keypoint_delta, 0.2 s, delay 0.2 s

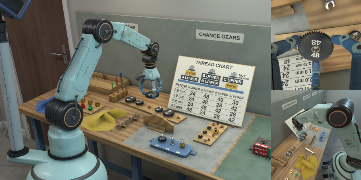R 39 728 1588, 0 100 0, -15 0 99, 68, tips 0 -43 146, 37 21 146, -36 21 146. Base. Camera 863, -3 40 91, 100 7 0

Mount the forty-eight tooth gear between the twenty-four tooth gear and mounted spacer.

R526498394478500513521501484t500516496i479488493m521488493
